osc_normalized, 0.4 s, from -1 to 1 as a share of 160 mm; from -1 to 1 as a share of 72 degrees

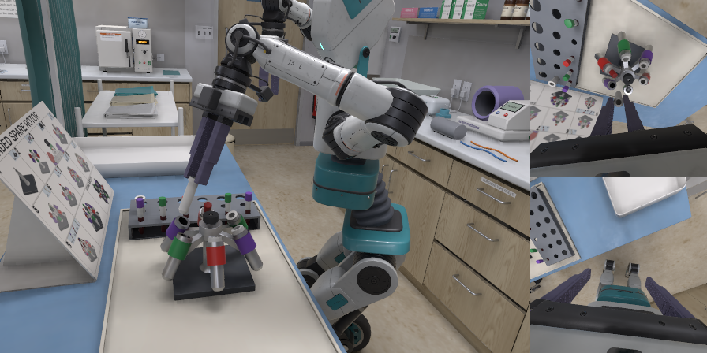R 299 57 281, 0 0 -100, 0 -100 0, 128. L 297 590 210, 21 37 -91, -87 50 0, 23. Base. Camera 13 1221 486, 22 -90 -37, -96 -26 6

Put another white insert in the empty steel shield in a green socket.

[0.000, 0.000, 0.000, 0.000, 0.000, 0.000, -1.00, -0.132, 0.117, -0.145, 0.045, -0.028, -0.002, 0.99, 0.000, 0.000, 0.000]
